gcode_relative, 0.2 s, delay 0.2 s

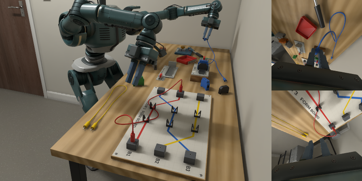R 623 -290 178, 8 -50 -86, 100 4 6, 23. L 391 530 162, 10 -51 -85, 90 41 -14, 13. Base. Camera 1162 -755 498, -67 60 -45, 66 75 1

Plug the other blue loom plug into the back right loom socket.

T1 G91 G1 X0.9 Y-0.5 Z-0.2
T2 G91 G1 X0.0 Y0.0 Z0.0 A0.0 B0.0 C0.0 S0.0
